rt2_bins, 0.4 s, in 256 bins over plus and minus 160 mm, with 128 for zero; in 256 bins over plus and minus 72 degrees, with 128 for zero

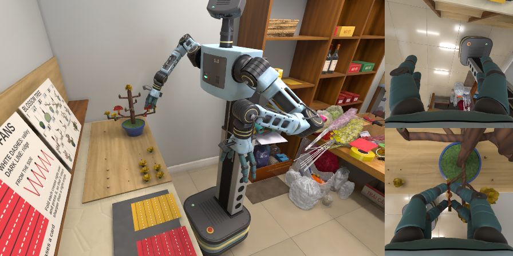R 318 -464 227, 45 -7 -89, -14 -99 0, 1, tips 19 -9 131, 19 8 132, -19 10 131, -19 -8 131. L 259 397 286, 0 0 -100, 0 -100 0, 112, tips 19 66 131, 19 -66 131, -19 -66 131, -19 66 131. Base. Camera 692 820 751, -44 -77 -47, -87 49 2

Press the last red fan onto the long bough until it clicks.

0 136 127 128 127 129 126 255 128 128 128 128 128 128 128 128 128 128 128 128 128 128 128 128 128 128 0 128 128 128 128 128 128 128 128 128 128 128 128 128 128 128
